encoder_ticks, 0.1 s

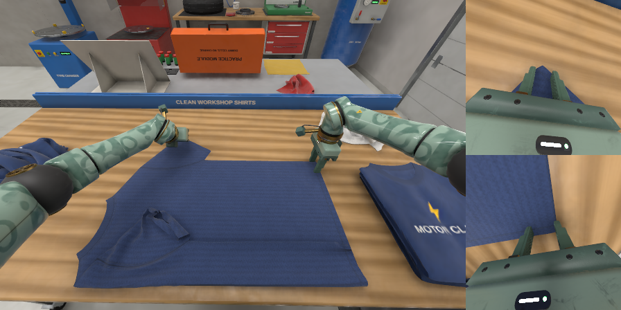R joints 86 35 -91 62 -123 93 -91, 600 -293 837, -2 0 -100, 100 0 -2, 43. L joints 74 24 -76 57 -155 54 32, 741 217 840, 68 0 -74, 0 -100 0, 31. Torso joints 296. Base. Head 0 46. Camera 164 0 1333, 70 0 -72, 0 -100 0
3022,2446,1014,2748,649,3109,1017,43,2885,2322,1180,2697,284,2659,2414,31,296,0,0,2048,2048,2569

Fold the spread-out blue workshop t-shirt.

3017,2444,1014,2744,649,3104,1018,43,2881,2320,1181,2693,283,2654,2416,31,296,0,0,2048,2048,2569
